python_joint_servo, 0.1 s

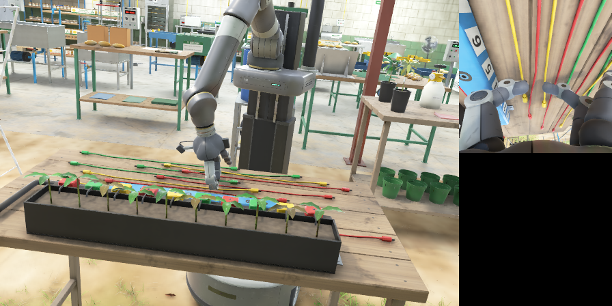R joints -11 58 -14 98 24 49 120, 564 52 38, -17 20 -97, -94 -32 10, 24, tips 0 -25 158, 30 125 157, 0 23 160, -30 125 157. Torso joints 874. Base. Camera 1640 534 572, -87 -36 -34, -41 91 9
arm.servo_j([-0.194, 1.004, -0.251, 1.707, 0.427, 0.851, 2.091])
arm.gripper.move(0.024)
arm.move_thumb(0.000, -0.025, 0.158)
arm.move_index(0.030, 0.125, 0.157)
arm.move_middle(0.000, 0.023, 0.160)
arm.move_ring(-0.030, 0.125, 0.157)
torso.move(0.874)
base.move(0.000, 0.000, 0.000)

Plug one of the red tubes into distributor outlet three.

arm.servo_j([-0.295, 0.957, -0.266, 1.763, 0.444, 0.813, 2.163])
